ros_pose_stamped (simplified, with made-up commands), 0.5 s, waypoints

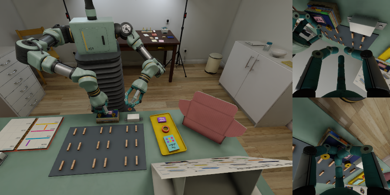R 519 15 47, -1 17 -98, -1 98 17, 6, tips 0 -17 133, 7 -4 121, -7 -4 121. L 560 160 119, 52 -60 -60, -7 67 -74, 18, tips 0 17 146, 15 -9 146, -15 -9 147. Base. Camera 1114 117 627, -75 18 -64, 23 97 1
right_pose: {position: {x: 0.5189, y: 0.0146, z: 0.0466}, orientation: {x: 0.003, y: -0.996, z: -0.088, w: 0.002}}
right_gripper: {position: 0.0062}
right_thumb: {thumb_x: 0.0000, thumb_y: -0.0172, thumb_z: 0.1327}
right_index: {index_x: 0.0066, index_y: -0.0043, index_z: 0.1205}
right_middle: {middle_x: -0.0072, middle_y: -0.0038, middle_z: 0.1212}
left_pose: {position: {x: 0.5604, y: 0.1602, z: 0.1192}, orientation: {x: -0.141, y: 0.884, z: -0.379, w: 0.234}}
left_gripper: {position: 0.0179}
left_thumb: {thumb_x: 0.0000, thumb_y: 0.0170, thumb_z: 0.1462}
left_index: {index_x: 0.0145, index_y: -0.0085, index_z: 0.1463}
left_middle: {middle_x: -0.0147, middle_y: -0.0086, middle_z: 0.1466}
base: {forward: 0.0000, left: 0.0000, turn_left: 0.000}

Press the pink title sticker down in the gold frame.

right_pose: {position: {x: 0.5189, y: 0.0138, z: 0.0469}, orientation: {x: 0.004, y: -0.996, z: -0.087, w: 0.002}}
right_gripper: {position: 0.0067}
right_thumb: {thumb_x: 0.0000, thumb_y: -0.0173, thumb_z: 0.1329}
right_index: {index_x: -0.0076, index_y: -0.0042, index_z: 0.1085}
right_middle: {middle_x: 0.0073, middle_y: -0.0047, middle_z: 0.1088}
left_pose: {position: {x: 0.5604, y: 0.1597, z: 0.1192}, orientation: {x: -0.141, y: 0.884, z: -0.378, w: 0.234}}
left_gripper: {position: 0.0177}
left_thumb: {thumb_x: 0.0000, thumb_y: 0.0171, thumb_z: 0.1462}
left_index: {index_x: 0.0149, index_y: -0.0078, index_z: 0.1463}
left_middle: {middle_x: -0.0141, middle_y: -0.0081, middle_z: 0.1469}
base: {forward: 0.0001, left: 0.0001, turn_left: 0.000}
